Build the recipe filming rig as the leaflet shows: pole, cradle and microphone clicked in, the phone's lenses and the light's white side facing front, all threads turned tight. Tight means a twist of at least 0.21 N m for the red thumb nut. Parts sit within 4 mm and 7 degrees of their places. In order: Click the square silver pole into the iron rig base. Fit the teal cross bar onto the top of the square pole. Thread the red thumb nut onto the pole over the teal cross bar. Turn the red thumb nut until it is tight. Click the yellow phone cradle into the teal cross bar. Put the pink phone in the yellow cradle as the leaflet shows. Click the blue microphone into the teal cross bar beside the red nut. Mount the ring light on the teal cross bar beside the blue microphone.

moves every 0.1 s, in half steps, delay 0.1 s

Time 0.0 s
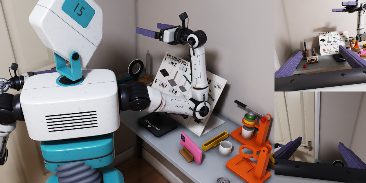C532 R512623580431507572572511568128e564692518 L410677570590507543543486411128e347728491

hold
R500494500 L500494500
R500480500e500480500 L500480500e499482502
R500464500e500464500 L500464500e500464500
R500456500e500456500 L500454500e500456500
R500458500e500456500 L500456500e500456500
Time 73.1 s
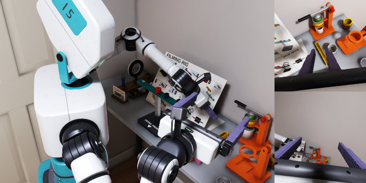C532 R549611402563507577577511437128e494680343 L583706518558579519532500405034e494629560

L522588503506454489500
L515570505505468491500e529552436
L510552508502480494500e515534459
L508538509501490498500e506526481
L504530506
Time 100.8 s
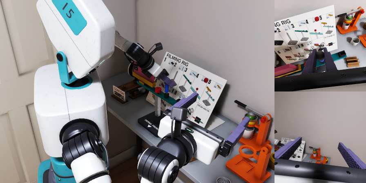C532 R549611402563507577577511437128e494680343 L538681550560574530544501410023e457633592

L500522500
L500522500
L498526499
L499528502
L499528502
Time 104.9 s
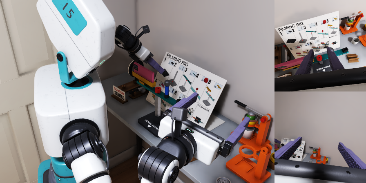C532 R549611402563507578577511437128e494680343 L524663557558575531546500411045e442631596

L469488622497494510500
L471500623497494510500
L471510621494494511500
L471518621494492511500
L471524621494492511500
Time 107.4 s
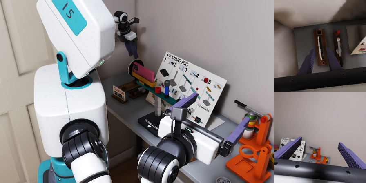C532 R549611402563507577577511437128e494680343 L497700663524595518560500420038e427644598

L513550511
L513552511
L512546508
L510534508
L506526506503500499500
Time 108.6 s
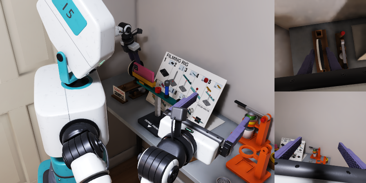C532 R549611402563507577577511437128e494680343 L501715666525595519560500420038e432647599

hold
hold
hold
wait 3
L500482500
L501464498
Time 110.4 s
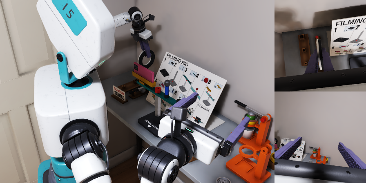C532 R549611402563507577577511437128e494680343 L519683630525595520561501420013e432639598

L552458399
L547458406
L539464418498494499500
L534466429498484499500
L535460423498468499500
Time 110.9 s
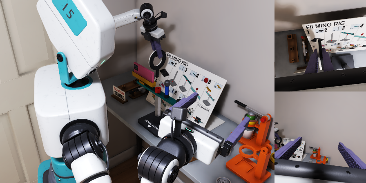C532 R549611402563507577577511437128e494680343 L531672606524595521565500424013e444634596

L539452412500454500500
L537450405500444500500
L533450404501438498500e582438449
L528452408501434498500e574422436
L523454411502434501500e568416421
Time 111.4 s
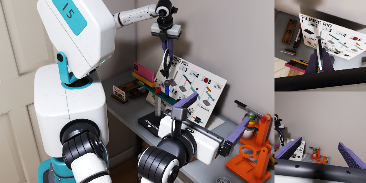C532 R549611402563507577577511437128e494680343 L539660583512595530592500461013e462623588

L520458408500436500500e560420412
L514460404498434499500e554428404
L512466399498434499500e549438396
L510474392499436497500e545448393
L507486389499440497500e540468402
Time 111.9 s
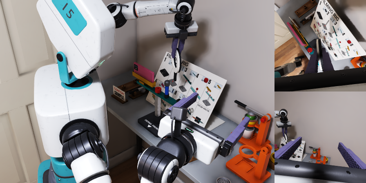C532 R549611402563507577577511437128e494680343 L544650557492595531598501522013e478603562

L504500392498448499500e539490418
L504518411498460499500
L501530433498472499500
L500534462498484499500
L499530485500492500500
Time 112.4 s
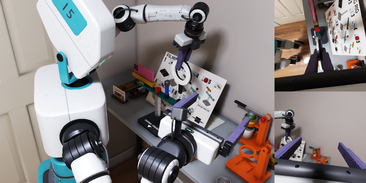C532 R549611402563507577577511437128e494680343 L544653533482595525582500558013e487600543

L499518497
hold
hold
hold
L502502501
L502506501500498500500
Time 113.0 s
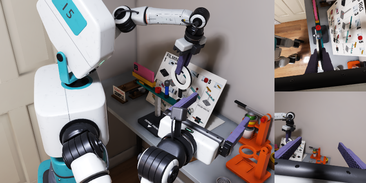C532 R549611402563507577577511437128e494680343 L544656532482595525580500559013e488601544

L502510501
L500512500
L500512500499500502500
L500510500
L501510498
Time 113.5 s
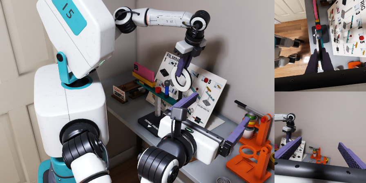C532 R549611402563507577577511437128e494680343 L544659532480595525580501560013e488602544

L500510500
L500510500
L500510500
L500512500
L500512500
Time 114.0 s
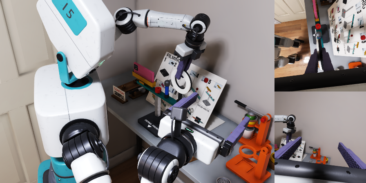C532 R549611402563507577577511437128e494680343 L544662532480595525580501560013e489603545

L500510500
L500510500
L500512500
L500512500
L500510500
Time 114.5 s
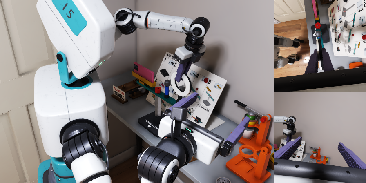C532 R549611402563507577577511437128e494680343 L544665532481595525580501560013e489604546

hold
hold
hold
L500502500500500500522
hold
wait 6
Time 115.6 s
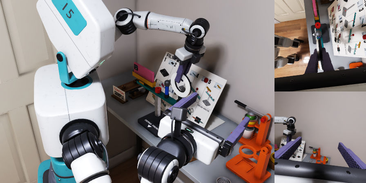C532 R549611402563507577577511437128e494680343 L544666532481595525580501560013e489604546

L500500500
hold
L501494498
L503480497
L504462495
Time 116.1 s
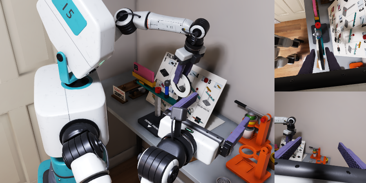C532 R549611402563507577577511437128e494680343 L544666532481595525580501560035e489604546

L505446491
L503442490500502500500
L492452493500506500500
L472464495502512501500e474470502
L443472500504522501500e446450523
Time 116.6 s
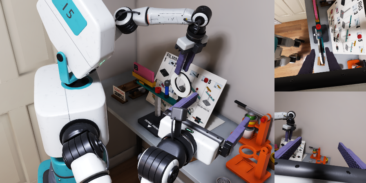C532 R549611402563507577577511437128e494680343 L545653530481595525581501559035e488601541

L420476506504534501500e427446544
L409482508503542503500e421456554
L408486504507548504500
L407492489513550504500
L407494476520550504500
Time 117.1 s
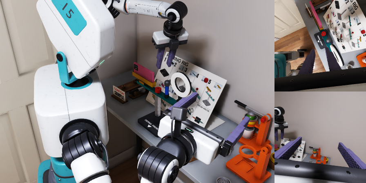C532 R549611402563507578577511437128e494680343 L524647531490593534596500529035e470589552

L410494473520544504500
L421494477516534503500
L444496486510522501500
L465496491504510501500
L485498495499504502500
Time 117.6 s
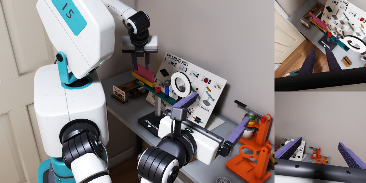C532 R549611402563507578577511437128e494680343 L502646526504587550600499493035e457583554

L496500499
hold
hold
hold
hold
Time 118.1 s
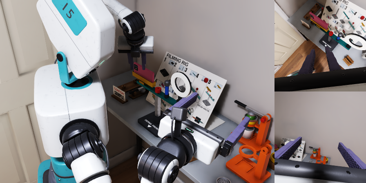C532 R549611402563507577577511437128e494680343 L500646525505587549600500491035e456582555

hold
hold
hold
hold
hold
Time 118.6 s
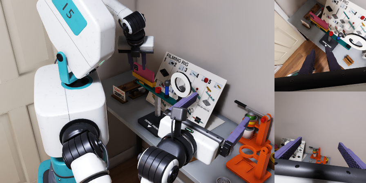C532 R549611402563507577577511437128e494680343 L500646525505587549600500491035e456582555

hold
hold
hold
hold
hold
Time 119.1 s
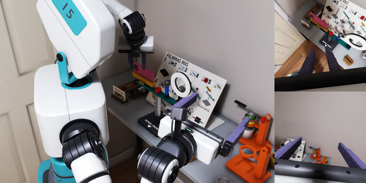C532 R549611402563507577577511437128e494680343 L500646525505587549600500491035e456582555

done
